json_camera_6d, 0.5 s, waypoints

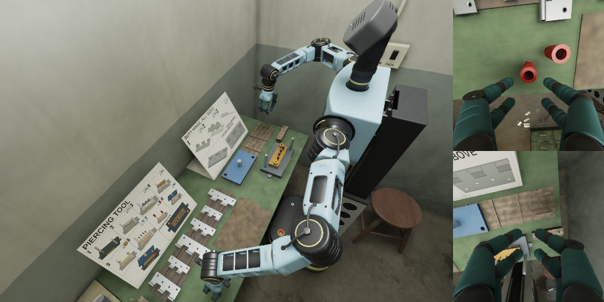R 223 -230 1214, 8 65 75, 65 -61 46, 18, tips 18 -17 131, 19 17 131, -19 17 131, -19 -16 131. L -23 478 797, 7 65 75, 58 -64 50, 44, tips 19 30 131, 19 -30 131, -19 -30 131, -19 29 131. Base. Camera 1002, -8 -65 -75
{"right": {"position": [0.223, -0.230, 1.214], "rotation": [-0.756, -0.453, 0.472, 0.650, -0.607, 0.458], "gripper": 0.018, "thumb": [0.018, -0.017, 0.131], "index": [0.019, 0.017, 0.131], "middle": [-0.019, 0.017, 0.131], "ring": [-0.019, -0.016, 0.131]}, "left": {"position": [-0.023, 0.478, 0.797], "rotation": [-0.812, -0.399, 0.426, 0.579, -0.643, 0.501], "gripper": 0.044, "thumb": [0.019, 0.030, 0.131], "index": [0.019, -0.030, 0.131], "middle": [-0.019, -0.030, 0.131], "ring": [-0.019, 0.029, 0.131]}, "base": [0.000, 0.000, 0.000]}

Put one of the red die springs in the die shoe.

{"right": {"position": [0.222, -0.229, 1.214], "rotation": [-0.756, -0.453, 0.472, 0.650, -0.607, 0.458], "gripper": 0.018, "thumb": [0.018, -0.017, 0.131], "index": [0.019, 0.016, 0.131], "middle": [-0.019, 0.017, 0.131], "ring": [-0.019, -0.017, 0.131]}, "left": {"position": [-0.024, 0.498, 0.822], "rotation": [-0.813, -0.400, 0.423, 0.578, -0.642, 0.504], "gripper": 0.044, "thumb": [0.019, 0.030, 0.131], "index": [0.019, -0.030, 0.131], "middle": [-0.019, -0.030, 0.131], "ring": [-0.019, 0.031, 0.131]}, "base": [0.000, 0.000, 0.000]}
